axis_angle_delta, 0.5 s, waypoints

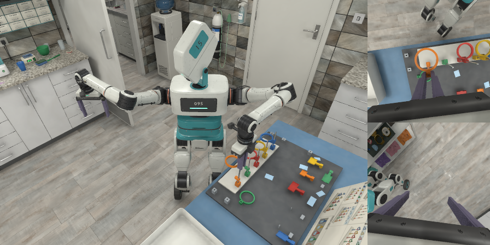R 171 -603 235, 0 0 -100, 0 -100 0, 128. L 481 215 186, 0 2 -100, -77 64 1, 14. Base. Camera 1236 44 1079, -76 -9 -64, -8 100 -5

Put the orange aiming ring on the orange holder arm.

right position: 0.0 0.0 0.0
left position: -0.1 -0.1 -3.1; rotation: -0.70 -0.71 -0.03 0.7; gripper: 0.0
base: 0.0 0.0 0.0
